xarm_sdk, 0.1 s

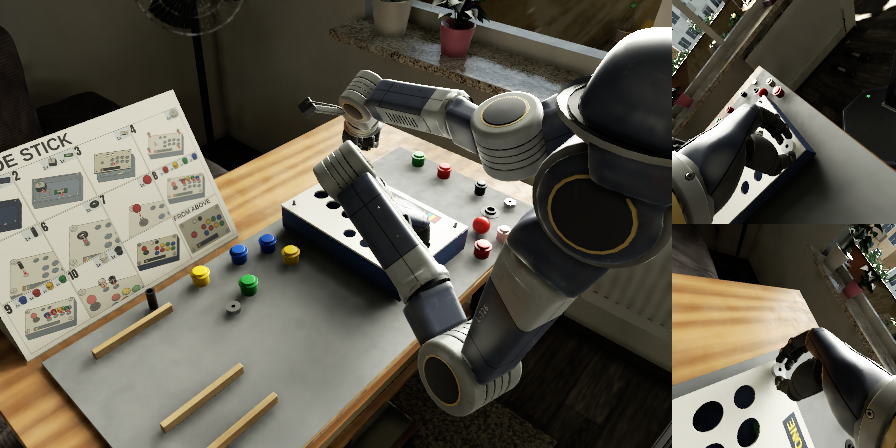R 619 -133 83, 0 0 -100, 65 -76 0, 16, tips 11 31 123, 24 63 125, 5 60 123, -10 42 56, -22 41 51. L 358 34 83, 1 0 -100, 24 97 0, 18, tips 16 -30 124, 24 -63 125, 6 -62 125, -10 -41 57, -22 -42 51. Base. Camera -35 630 715, 53 -58 -62, -73 -68 2
right.set_servo_cartesian([619.4, -133.0, 82.6, -179.8, 0.0, 40.7])
right.set_gripper_position(138)
right.move_thumb(11.3, 30.9, 123.2)
right.move_index(23.5, 63.1, 124.6)
right.move_middle(4.8, 59.8, 122.9)
right.move_ring(-9.6, 41.6, 56.3)
right.move_little(-21.8, 41.2, 51.1)
left.set_servo_cartesian([357.6, 34.1, 83.0, 179.9, 0.4, 166.2])
left.set_gripper_position(156)
left.move_thumb(15.6, -29.9, 124.2)
left.move_index(24.1, -63.0, 124.8)
left.move_middle(5.9, -61.9, 125.3)
left.move_ring(-9.9, -41.3, 56.9)
left.move_little(-21.9, -41.7, 51.3)
base.move(0.0, 0.0, 0.0)

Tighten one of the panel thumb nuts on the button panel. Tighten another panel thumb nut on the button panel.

right.set_servo_cartesian([621.7, -131.9, 81.9, -179.9, 0.0, 52.2])
right.set_gripper_position(175)
right.move_thumb(12.3, 28.9, 123.2)
right.move_index(23.5, 67.1, 124.6)
right.move_middle(4.8, 62.8, 122.9)
right.move_ring(-9.6, 41.6, 57.2)
right.move_little(-21.4, 41.3, 51.4)
left.set_servo_cartesian([356.8, 33.3, 82.3, 179.6, 0.1, 177.8])
left.set_gripper_position(198)
left.move_thumb(15.5, -26.9, 124.2)
left.move_index(24.1, -66.0, 124.8)
left.move_middle(5.9, -64.9, 125.3)
left.move_ring(-9.2, -41.3, 57.7)
left.move_little(-21.8, -40.9, 51.3)
